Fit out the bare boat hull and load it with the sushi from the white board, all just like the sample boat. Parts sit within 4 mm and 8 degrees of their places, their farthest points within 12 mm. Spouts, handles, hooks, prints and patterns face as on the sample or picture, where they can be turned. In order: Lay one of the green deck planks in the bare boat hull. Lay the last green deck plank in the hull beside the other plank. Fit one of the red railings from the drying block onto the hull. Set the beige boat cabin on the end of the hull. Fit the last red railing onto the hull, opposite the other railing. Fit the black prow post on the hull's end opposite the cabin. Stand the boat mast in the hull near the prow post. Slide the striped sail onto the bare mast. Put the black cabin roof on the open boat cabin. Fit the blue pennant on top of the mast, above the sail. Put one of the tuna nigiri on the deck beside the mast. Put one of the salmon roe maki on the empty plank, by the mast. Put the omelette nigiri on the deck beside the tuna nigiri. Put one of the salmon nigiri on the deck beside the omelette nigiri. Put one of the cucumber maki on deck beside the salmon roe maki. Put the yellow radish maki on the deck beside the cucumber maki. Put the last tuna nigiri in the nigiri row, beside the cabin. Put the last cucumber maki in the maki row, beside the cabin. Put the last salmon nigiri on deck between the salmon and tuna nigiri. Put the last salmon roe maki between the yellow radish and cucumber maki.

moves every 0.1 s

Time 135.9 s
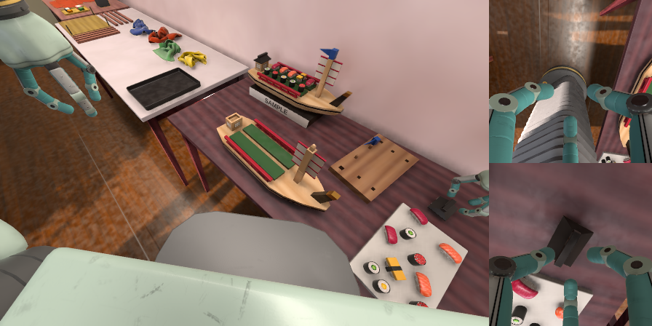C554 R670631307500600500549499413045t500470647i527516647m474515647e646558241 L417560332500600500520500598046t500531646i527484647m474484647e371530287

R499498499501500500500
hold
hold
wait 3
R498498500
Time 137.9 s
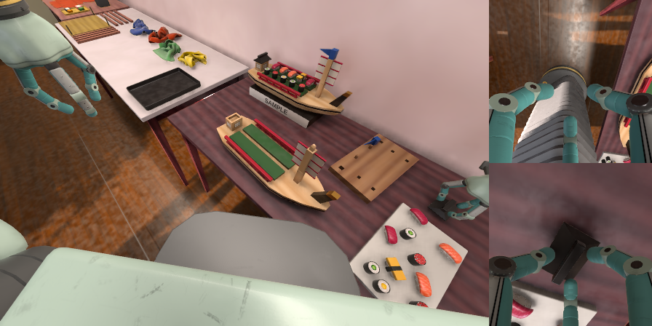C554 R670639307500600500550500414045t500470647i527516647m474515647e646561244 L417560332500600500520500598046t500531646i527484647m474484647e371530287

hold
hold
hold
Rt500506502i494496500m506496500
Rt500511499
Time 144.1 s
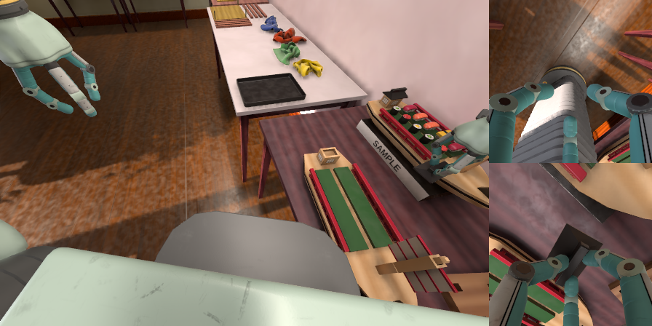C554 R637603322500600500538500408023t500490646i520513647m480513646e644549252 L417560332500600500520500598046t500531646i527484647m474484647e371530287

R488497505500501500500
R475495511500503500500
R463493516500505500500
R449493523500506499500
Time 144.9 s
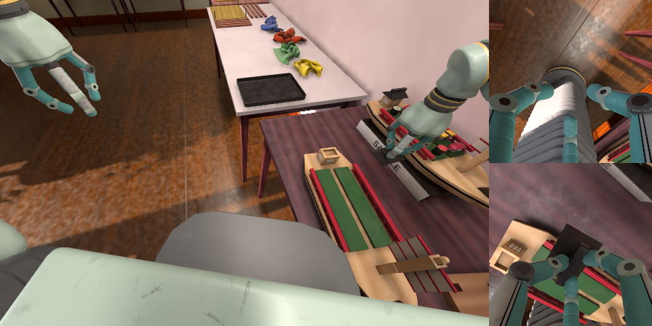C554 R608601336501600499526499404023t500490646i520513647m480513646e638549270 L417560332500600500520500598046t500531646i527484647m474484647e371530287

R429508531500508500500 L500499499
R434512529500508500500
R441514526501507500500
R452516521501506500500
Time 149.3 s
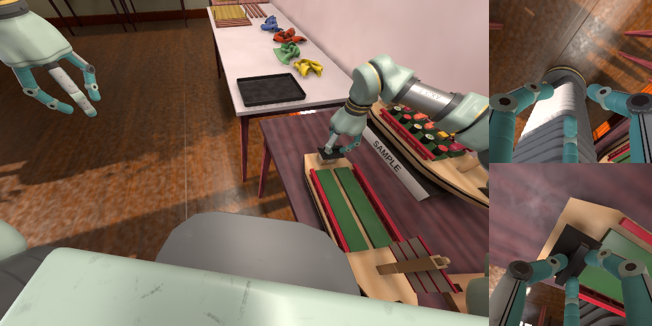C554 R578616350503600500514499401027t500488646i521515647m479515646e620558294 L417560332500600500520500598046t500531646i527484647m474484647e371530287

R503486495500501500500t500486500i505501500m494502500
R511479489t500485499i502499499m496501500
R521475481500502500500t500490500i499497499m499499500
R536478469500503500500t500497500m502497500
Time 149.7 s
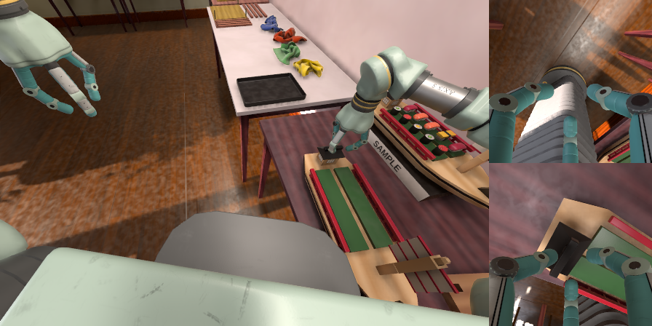C554 R580611348503600500513499401042t500474646i525516647m474516646e623555292 L417560332500600500520500598046t500531646i527484647m474484647e371530287

R549484458500504500500m503497501
R559490449500505501500m503498500
R563493446500505501500
R564495444500505501500
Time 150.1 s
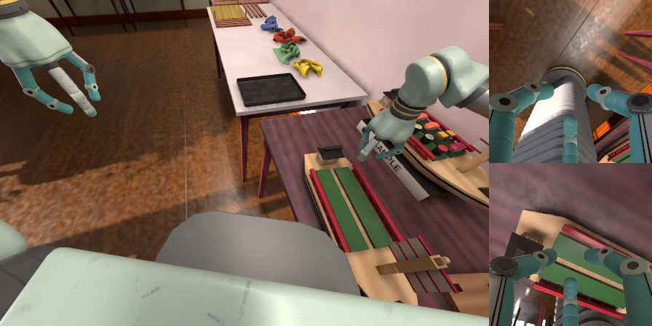C554 R595606335503600500509500400038t500473646i523514646m477514647e636552274 L417560332500600500520500598046t500531646i527484647m474484647e371530287

R564497444500505500500
R564498444500505500500
R564499444499506500500
R564501444499506500500
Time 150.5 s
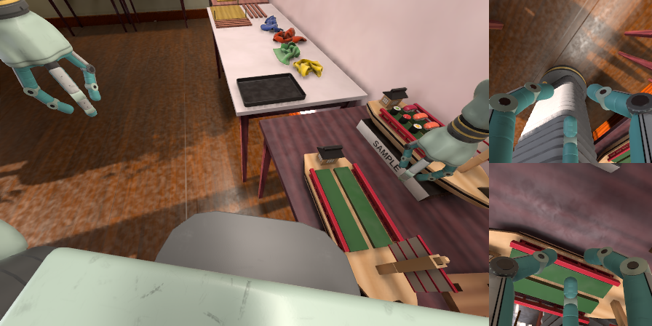C554 R616606317502600500503500400038t500473646i523514646m477513646e645552250 L417560332500600500520500598046t500531646i527484647m474484647e371530287

R564503444499505500500
R564505445500505500500
R563506445500505500500
R563508445500505500500
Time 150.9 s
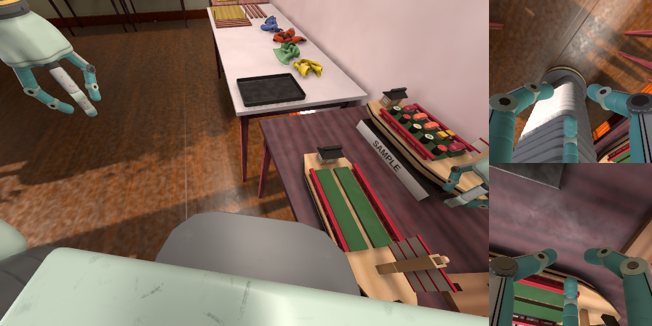C554 R640607297501600500496500400038t500473646i523514646m477513646e647553227 L417560332500600500520500598046t500531646i527484647m474484647e371530287

R563509445500505500500
R563511445500505500500
R563513445500506500500
R563514445500506500500e494500466
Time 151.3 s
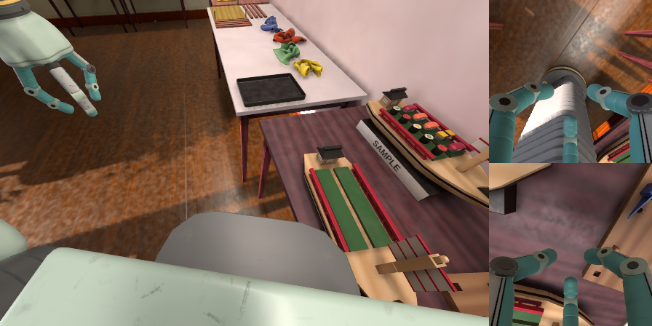C554 R660611280500600500490500400038t500473646i523514646m477513646e645552211 L417560332500600500520500598046t500531646i527484647m474484647e371530287

R562515446500505500500e494501473
R560516447501505500500e496503480
R558517450500505500500
R549519456500504499500
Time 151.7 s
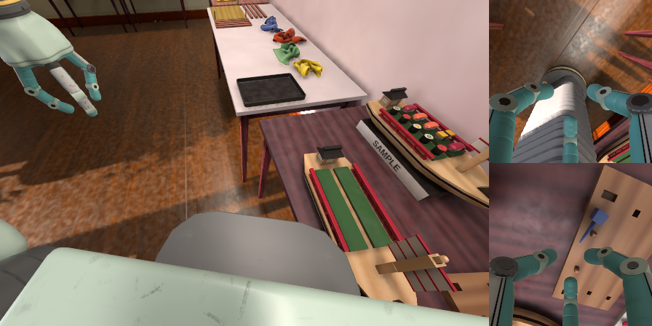C554 R678616265500600500485500401038t500473646i523514646m477513646e643553203 L417560332500600500520500598046t500531646i527484647m474484647e371530288

R539521465500503499500
R525520476500502499500
R515516486
R507510493
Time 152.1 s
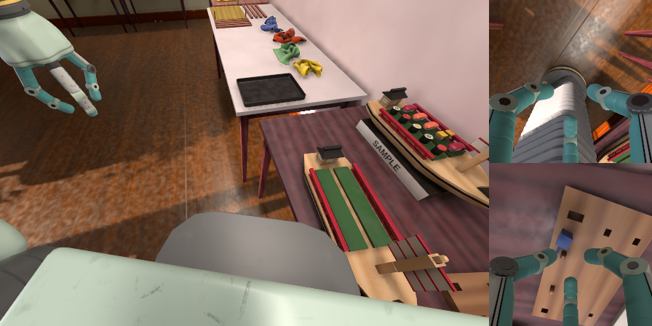C554 R691624253500600500482500402038t500473646i523514646m477513646e643553203 L417560332500600500520500598046t500531646i527484647m474484647e371530288

hold
hold
hold
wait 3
R497498500
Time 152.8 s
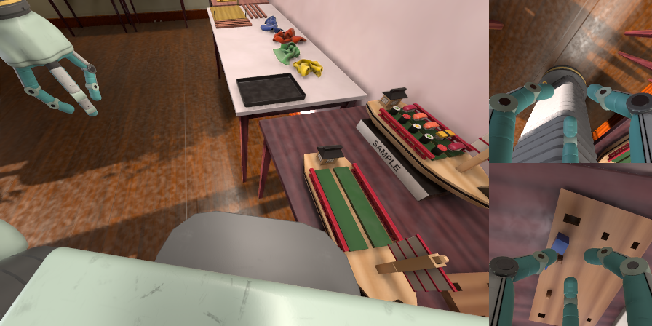C554 R692625253500600500481500402038t500473646i523514646m477513646e643553203 L417560332500600500520500598046t500531646i527484647m473484647e371530288

hold
hold
hold
hold
Rt500489500i496497501m504497501
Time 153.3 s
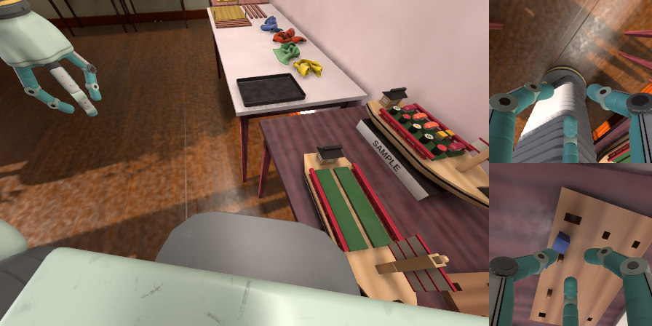C554 R692625253500600500481500402038t500473646i523514646m477513646e643553203 L417560332500600500520500598046t500531646i527484647m474484647e371530288

hold
Ri495497501m505497501
Rt500497500i495497501m505497501
Ri495497501m505497501
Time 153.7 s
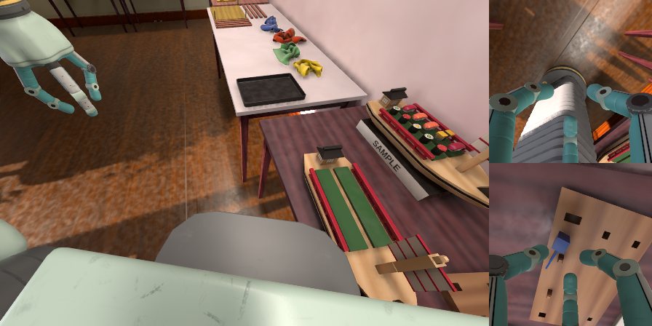C554 R692625253500600500481500402037t500462646i519511648m482510648e643553203 L417560332500600500520500598046t500531646i527484647m474484647e371530288

Ri495497500m505497500
Ri495497500m505497500
Ri494497499m506497499
Ri494496499m506496499
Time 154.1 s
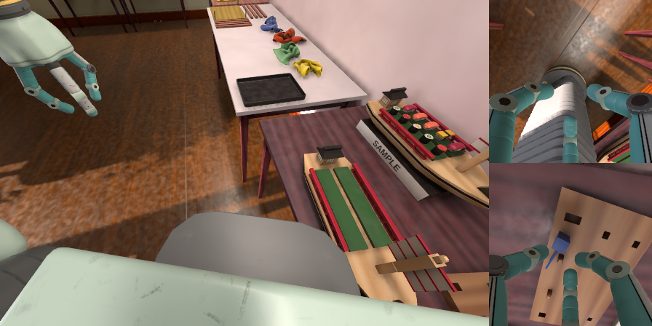C554 R692625253500600500481500402029t500462646i513507648m488507648e643553203 L417560332500600500520500598046t500531646i527484647m474484647e371530288

Ri494497498m506497498
Ri496498499
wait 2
R499499499
R499500499
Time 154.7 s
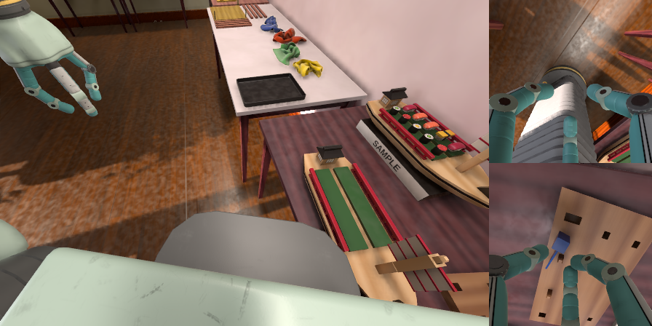C554 R692625253500600500481500402021t500462646i508504647m493504647e643553203 L417560332500600500520500598046t500531646i527484647m474484647e371530288

R499503500
R500505500
R501509500
R501511500
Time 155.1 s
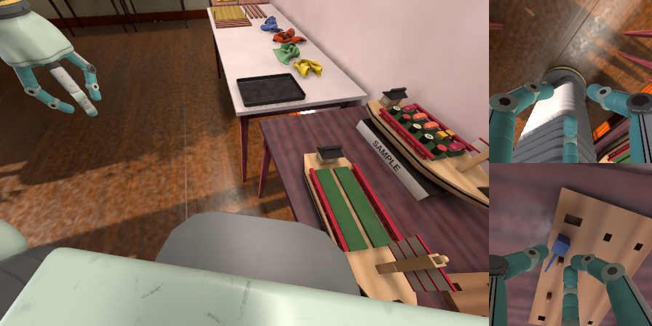C554 R692628253500600500481500402021t500462646i508504647m493504647e643553203 L417560332500600500520500598046t500531646i527484647m474484647e371530288

R501514500500499500500
R500515500
R499515500
R499513499
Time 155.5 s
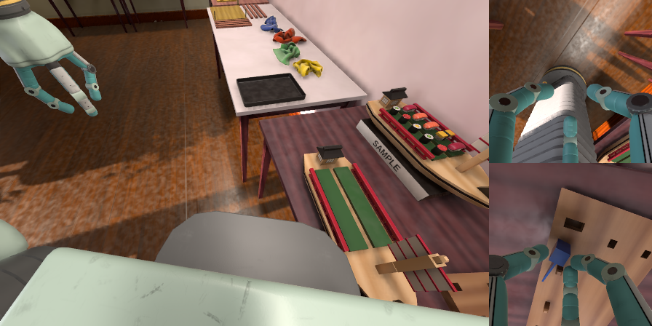C554 R692633253500600500482500402021t500462646i508504647m493504647e644554205 L417560332500600500520500598046t500531646i527484647m474484647e371530288

R499508499
hold
hold
hold
Rt500504501
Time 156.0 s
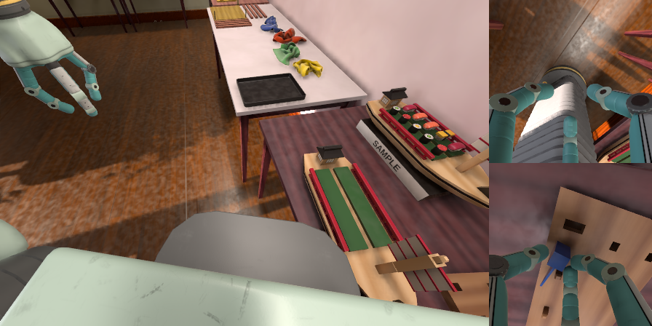C554 R692635253500600500482500402021t500462646i508504647m493504647e644554206 L417560332500600500520500598046t500531646i527484647m474484647e371530288

Rt500503501
Rt500504501
Rt500505500
Rt500505500
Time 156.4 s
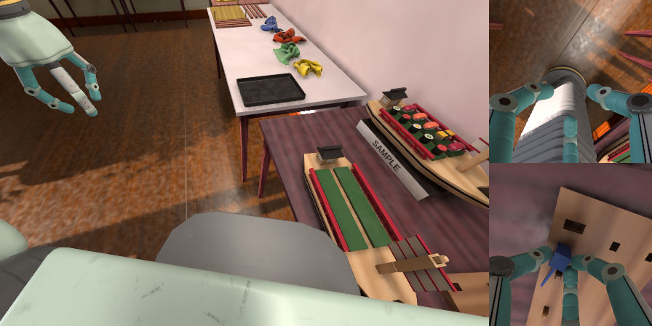C554 R692635253500600500482500402017t500468647i508504647m493504647e644554206 L417560332500600500520500598046t500531646i527484647m474484647e371530288

Rt500506500
Rt500505500
hold
Rt500504501i499498499m501499500
Rt500504500i498497498m501498500
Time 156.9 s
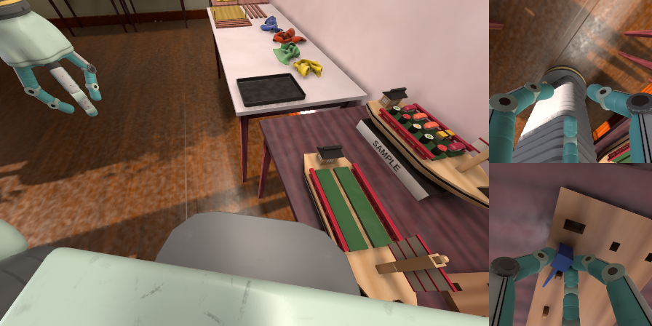C554 R692635253500600500482500402015t500472649i508505647m493505647e644554206 L417560332500600500520500598046t500531646i527484647m474484647e371530288

Rt500504500i497496498m501496500
Ri497495497
Rm502495499
hold
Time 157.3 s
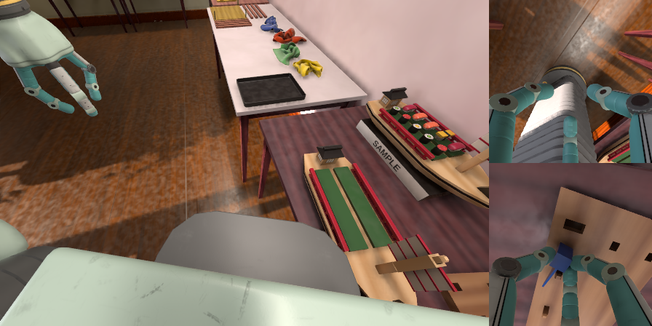C554 R692635253500600500482500402014t500471649i507504646m493504648e644554206 L417560332500600500520500598046t500531646i527484647m474484647e371530288

R499496499
R499492500
R498487500
R498482500e498501497
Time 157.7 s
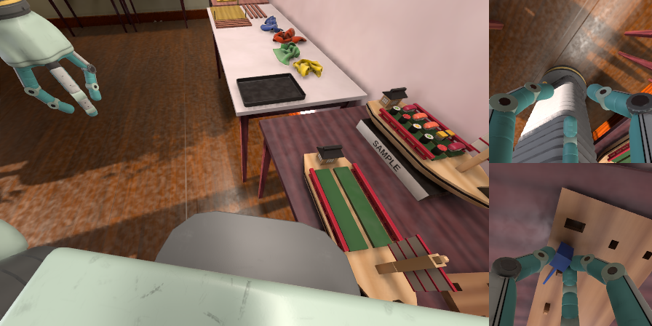C554 R692632253500600500482500402014t500471649i507503646m493503648e644554205 L417560332500600500520500598046t500531646i527484647m474484647e371530288

R493476501500501500500
R487468505
R473463510501502500500
R458461517501503500500
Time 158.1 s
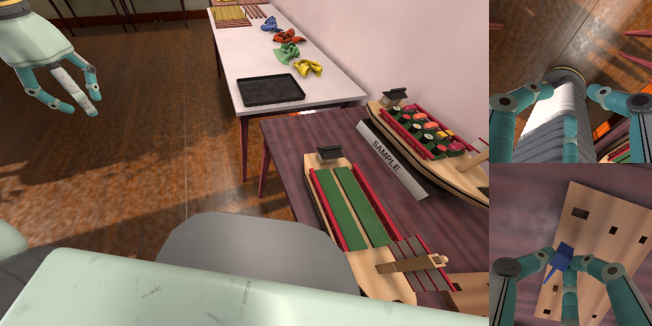C554 R689625255500600500481500402014t500471649i507503646m493503648e643554202 L417560332500600500520500598046t500531646i527484647m474484647e371530288

R444461523501505500500e495496485
R436461527501505500500e496498490
R432462528501506500500e499500497
R431463528501505500500
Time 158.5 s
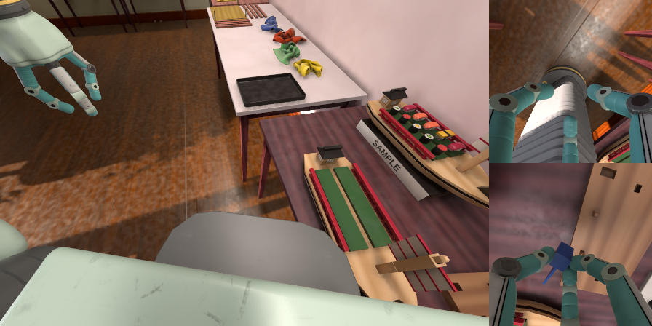C554 R670612263501600501476502403014t500471649i507503646m493503648e642552198 L417560332500600500520500598046t500531646i527484647m474484647e371530288

R431465528501506500500
R430466528502505500500
R430467529502506501500
R429467529502505501500
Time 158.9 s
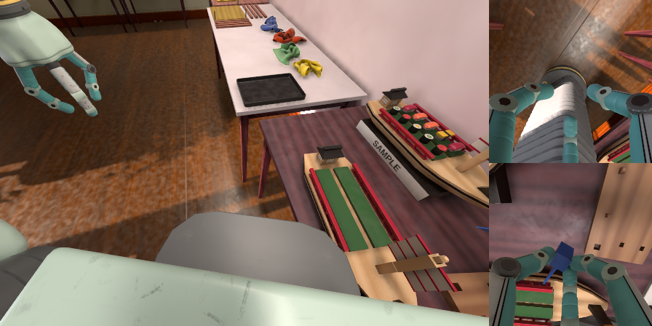C554 R644600274502600503469504405014t500471649i507503646m493503648e643551201 L417560332500600500520500598046t500531646i527484647m474484647e371530288

R429468529501506501500
R429470529501506500500
R429472529501506500500
R428473530501506500500
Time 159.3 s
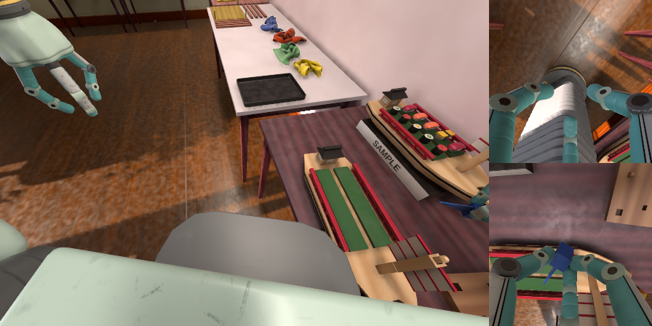C554 R621590284503600505463505407014t500471649i507503646m493503648e646551217 L417560332500600500520500598046t500531646i527484647m474484647e371530288

R428474530501506500500e501490579
R427475530501506500500
R427477529502506500500
R426478529501506500500
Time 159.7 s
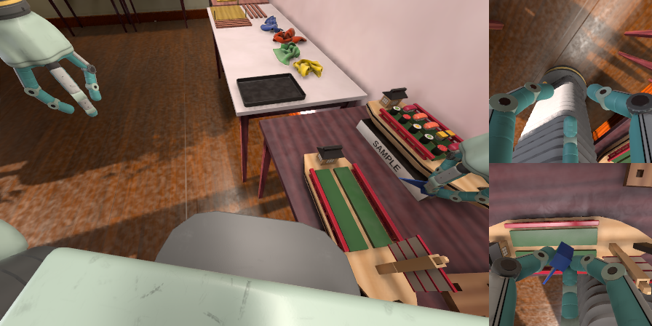C554 R598583294504600506457507410014t500471649i507503646m493503648e646547243 L417560332500600500520500598046t500531646i527484647m474484647e371530287

R426480530502506500500
R426481530501506500500
R428482530502506500500
R431483528501505500500
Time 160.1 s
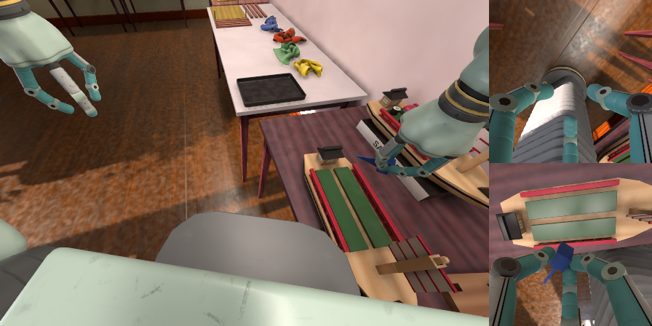C554 R574577305505600507451509413014t500471649i507503646m493503648e635542274 L417560332500600500520500598046t500531646i527484647m474484647e371530287

R439485524501505500500
R449488520501504501500
R462491515501503501500
R474494510501502501500
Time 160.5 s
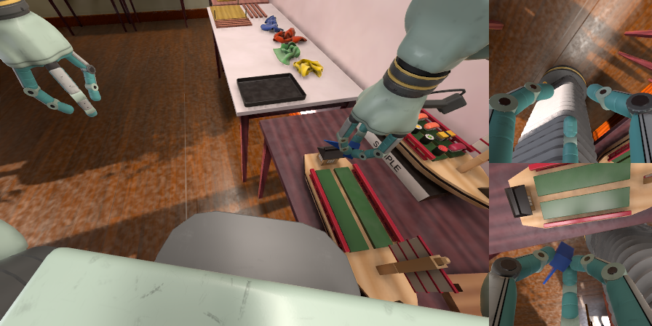C554 R558573311505600507447509416014t500471649i507503646m493503648e621538292 L417560332500600500520500598046t500531646i527484647m474484647e371530287

R485496505
R493498502
hold
hold
hold
